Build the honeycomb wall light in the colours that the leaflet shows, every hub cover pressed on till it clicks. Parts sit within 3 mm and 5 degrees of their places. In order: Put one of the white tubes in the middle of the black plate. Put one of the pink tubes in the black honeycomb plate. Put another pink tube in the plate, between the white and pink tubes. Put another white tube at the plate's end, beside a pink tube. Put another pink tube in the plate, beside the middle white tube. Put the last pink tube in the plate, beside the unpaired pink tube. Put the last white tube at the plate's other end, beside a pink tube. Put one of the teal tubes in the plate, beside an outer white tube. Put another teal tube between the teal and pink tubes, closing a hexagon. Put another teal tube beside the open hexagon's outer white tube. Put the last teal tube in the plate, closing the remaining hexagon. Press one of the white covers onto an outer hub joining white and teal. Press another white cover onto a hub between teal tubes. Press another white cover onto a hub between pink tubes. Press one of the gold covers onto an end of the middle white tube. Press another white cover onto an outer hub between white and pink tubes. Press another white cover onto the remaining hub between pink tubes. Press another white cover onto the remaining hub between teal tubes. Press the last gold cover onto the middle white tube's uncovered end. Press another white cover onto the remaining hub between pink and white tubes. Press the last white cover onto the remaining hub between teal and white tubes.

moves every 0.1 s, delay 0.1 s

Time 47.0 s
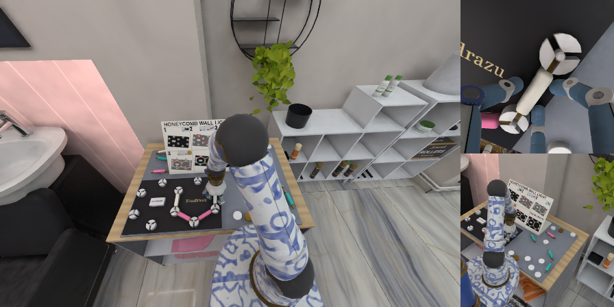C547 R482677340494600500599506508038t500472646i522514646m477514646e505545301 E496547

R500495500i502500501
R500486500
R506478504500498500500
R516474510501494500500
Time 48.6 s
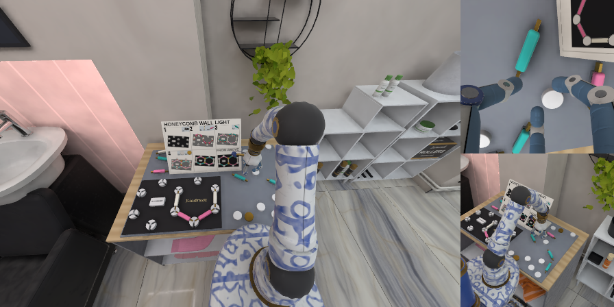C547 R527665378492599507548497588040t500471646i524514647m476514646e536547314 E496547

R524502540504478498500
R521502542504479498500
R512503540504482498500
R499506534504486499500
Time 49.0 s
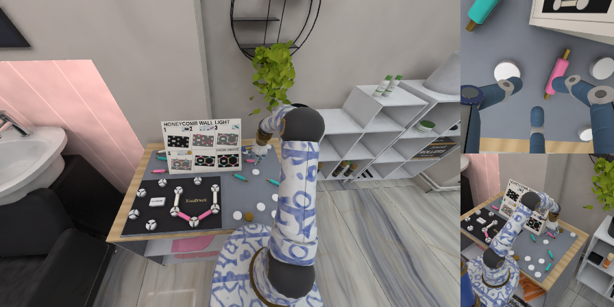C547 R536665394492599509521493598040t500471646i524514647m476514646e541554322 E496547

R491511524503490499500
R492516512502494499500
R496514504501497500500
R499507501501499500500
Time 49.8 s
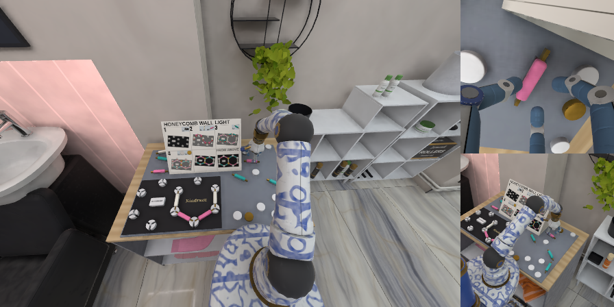C547 R533672404492599511507489599040t500471646i524514647m476514646e542563330 E496547

R497512498
R499514498
R500513499
R500507500
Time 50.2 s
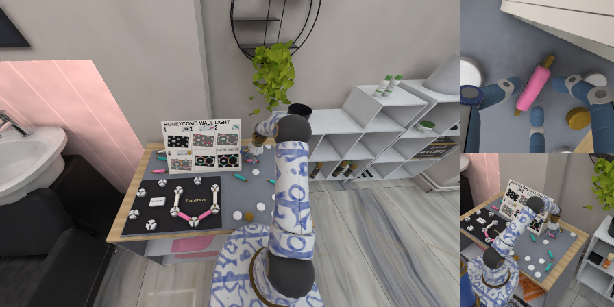C547 R532678403492599511507489599040t500471646i524514647m476514646e542566331 E496547

R500502500
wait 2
R500500500t500505500i495497500m504498500
Rt500511500i490494500m509495500
Rt500504500i497498499m502498500
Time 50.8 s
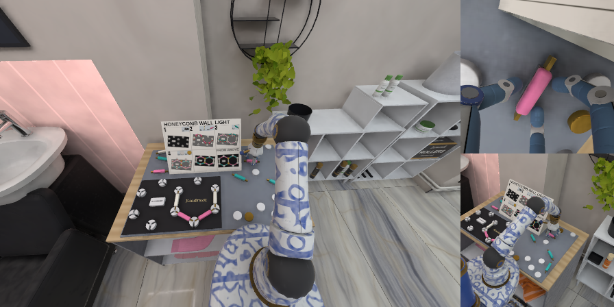C547 R532678403492599511507489599039t500472646i524514647m476514646e542566332 E496547

Rt500504498i494496497m505497498
Rt500506498i491495496m508495497
Rt500507498
R500500500i494496498
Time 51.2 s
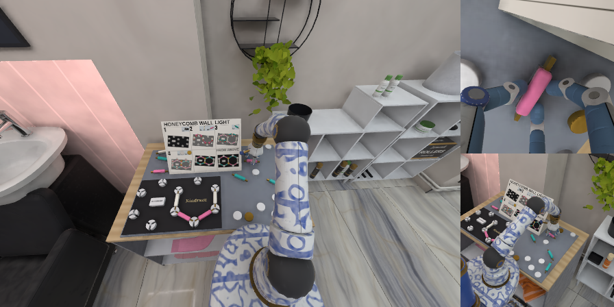C547 R532678403492599511507489599024t500479646i516510645m483510645e542566332 E496547

Rt500506498
hold
Ri497496498
hold
R500495500
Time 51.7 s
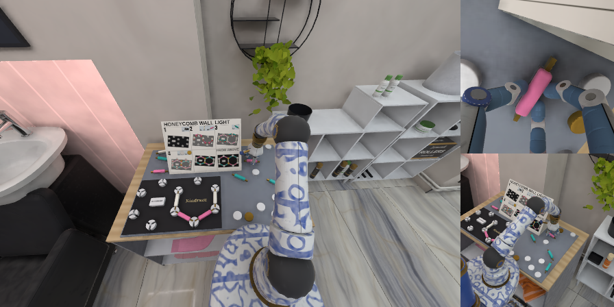C547 R532678403492599511507489599019t500480646i513509645m486509645e542566332 E496547

R501487500
R503478498500501500500
R505470495499503500500
R507470485497507501500
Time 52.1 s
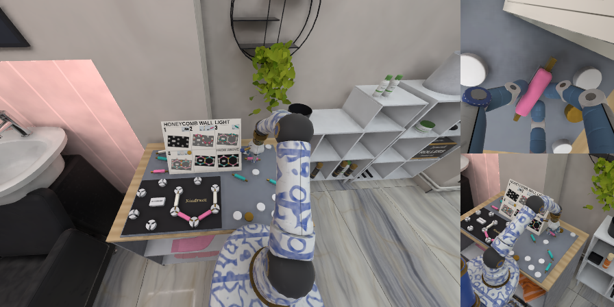C547 R533671402492599511508489599019t500479646i513509644m486509645e542563329 E496547

R509479471494512502500i498495498m502496498
R505488461493516502500
R495495458492517502500
R484500458493516502500
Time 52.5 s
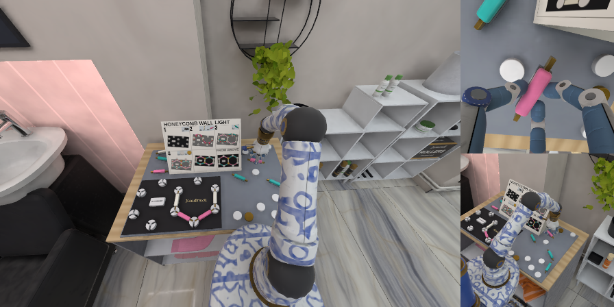C547 R535663389491599505527497596019t500479646i513509644m486509644e542553321 E496547

R478502458494513501500
R477502463495508500500
R478502468
R481502474t500507497i498496499m501495499
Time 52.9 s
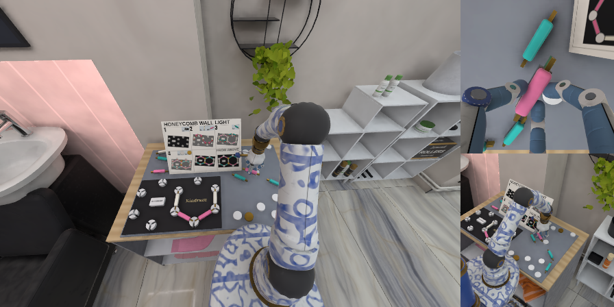C547 R525664370491600499543505590019t500479646i513509644m486509644e536545311 E496547

R484501481
R489501489
Rt500506497i496497498m504497498
hold
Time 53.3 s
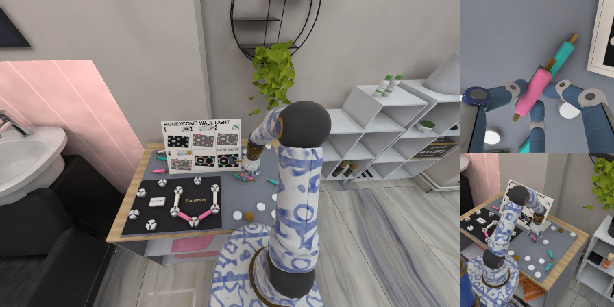C547 R520664364491600499543505590019t500479646i513509645m486508645e534543309 E496547

R500499500
hold
hold
hold
B500503500
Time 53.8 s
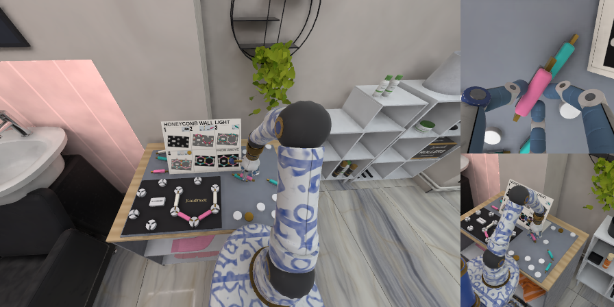C547 R520664364491600499543505590019t500479646i512509644m487509644e534543309 E496547

B500509500
Rt500506498i497495498 B500516500
B500522500
B500528500
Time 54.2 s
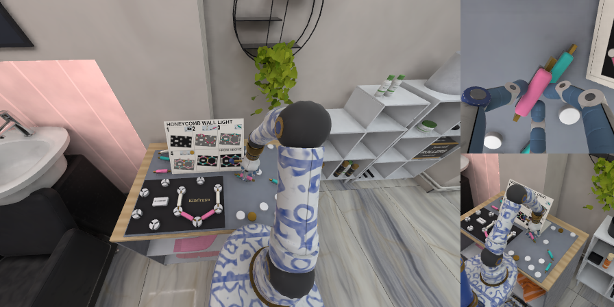C547 R520664364491600499543505590019t500479646i512509644m487509644e535543309 E496547

B500534500
B500539500
B500542499
B500546499
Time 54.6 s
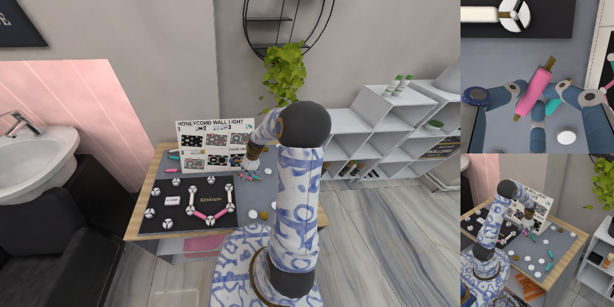C547 R520664364491600499543505590019t500479646i513509644m487509644e536543309 E496547

B500549500
B500551500
Rm502496499 B500553500
B500554500
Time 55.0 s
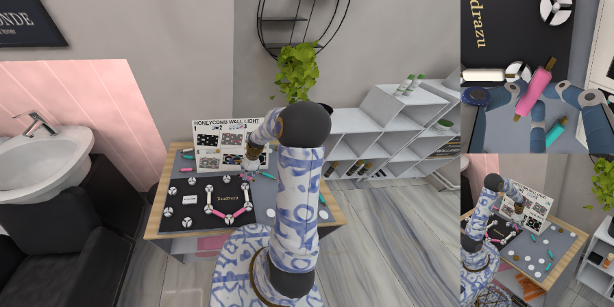C547 R520664364491600499543505590019t500479646i513509644m487509644e537543309 E496547

B500554499
B500553499
Ri497497498m503497498 B500551500
B501549500
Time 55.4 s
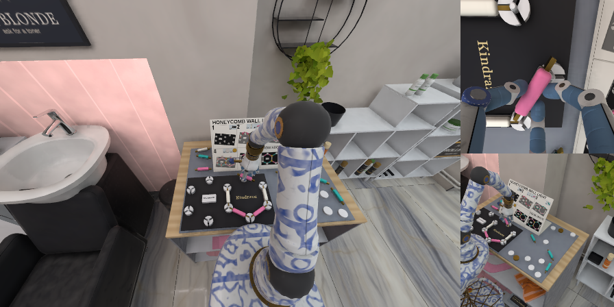C547 R520664364491600499543505590019t500479646i512509644m487509645e537543309 E496547

B501545500
R502500500 B500543500
B500539500
B500533499
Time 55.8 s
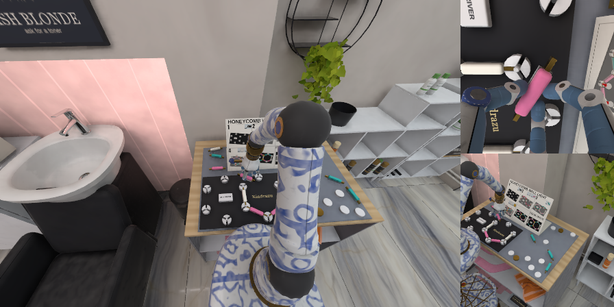C547 R521664364491600499543505590018t500479646i512509644m487509644e534543309 E496547

B500527499
B500521500
B500515500
B500509500
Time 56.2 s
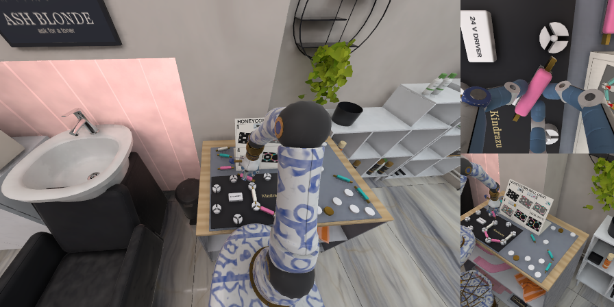C547 R521664364491600499543505590018t500479646i512509644m487509644e535543309 E496547

hold
hold
R498505501
R495510501
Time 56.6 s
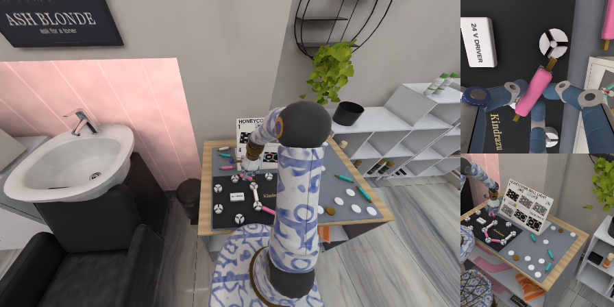C547 R520665364491600499543505590018t500479646i512509644m487509644e533544309 E496547

R496513501
R499513500500500501500
R500507500i498496499
R500502500
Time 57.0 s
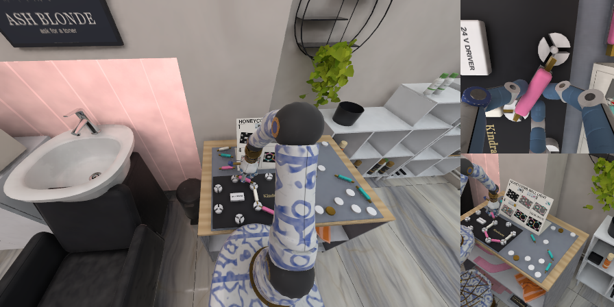C547 R519670364490599498543506590018t500479646i512509644m487509644e533546312 E496547

hold
hold
hold
R500501500
R500503500
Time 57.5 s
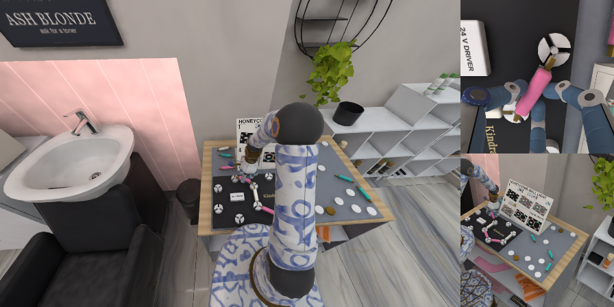C547 R519670364490599499543506590018t500479646i512509645m487509644e533546313 E496547

R500504500
R500504499
R500505499
R500505500
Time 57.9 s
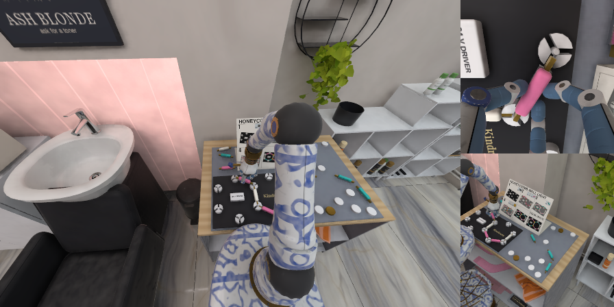C547 R519672364490599499543506590018t500479646i512509645m487509644e533547314 E496547

R500505500
R500505500
R500505500
R500505500
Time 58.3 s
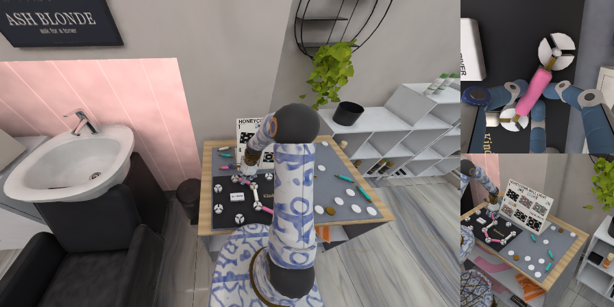C547 R519675364490599499543506590018t500479646i512509645m487509644e533548315 E496547

R500505500
R500505500
hold
hold
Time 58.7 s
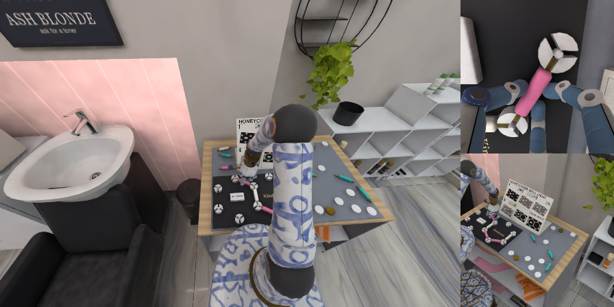C547 R519677364490599499543506590018t500479646i512509645m487509644e533549317 E496547

hold
Rt500505498i498498499m502498499
Rt500502500i499499500m501499500
Rt500499500i501500500m499500500
Rt500499500i501500500m499500500
